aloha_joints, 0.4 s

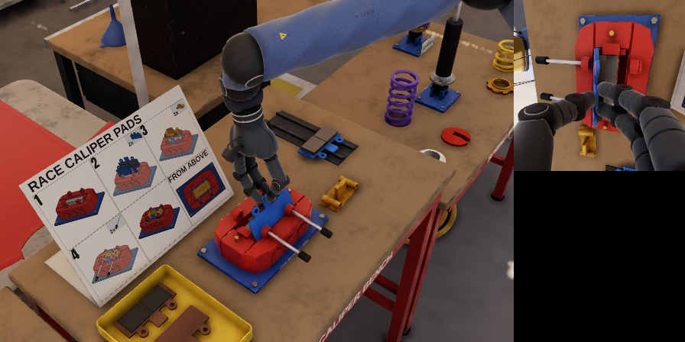R joints 119 3 -123 75 -73 46 154, 817 69 144, -21 0 -98, 98 5 -21, 0, tips 0 -15 175, 15 6 176, -15 6 177. Torso joints 588. Base. Camera 220 689 1000, 52 -52 -68, -72 -69 -2
[2.071, 0.053, -2.138, 1.315, -1.281, 0.810, 2.690, 0.00, 0.000, -0.015, 0.175, 0.015, 0.006, 0.176, -0.015, 0.006, 0.177, 0.588, 0.000, 0.000, 0.000]

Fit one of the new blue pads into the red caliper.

[2.076, 0.079, -2.114, 1.362, -1.261, 0.753, 2.732, 0.00, 0.000, 0.007, 0.164, 0.015, -0.010, 0.168, -0.015, -0.018, 0.163, 0.588, 0.000, 0.000, 0.000]
